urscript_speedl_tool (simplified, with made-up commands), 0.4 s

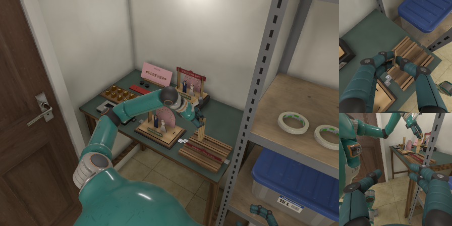R 260 839 418, -66 9 75, 75 -3 66, 60, tips 0 -39 145, 12 38 146, -12 38 146. L 141 787 829, 61 77 18, 15 12 -98, 0, tips 0 6 144, 12 -7 146, -12 -7 146. Base. Camera 951, 0 66 75, 100 0 0

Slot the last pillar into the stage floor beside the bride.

right: speedl(in_tool([0.000, 0.000, 0.000, 0.00, 0.00, 0.00]), a=5)
right: rq_move(133)
right: set_thumb([0.000, 0.000, 0.000])
right: set_index([0.000, 0.000, 0.000])
right: set_middle([0.000, 0.000, 0.000])
left: speedl(in_tool([-0.069, -0.067, -0.049, 0.40, -0.09, -0.54]), a=5)
left: rq_move(255)
left: set_thumb([0.000, 0.000, 0.000])
left: set_index([0.000, 0.000, 0.000])
left: set_middle([0.000, 0.000, 0.000])
set_base([0.000, 0.000, 0.000])
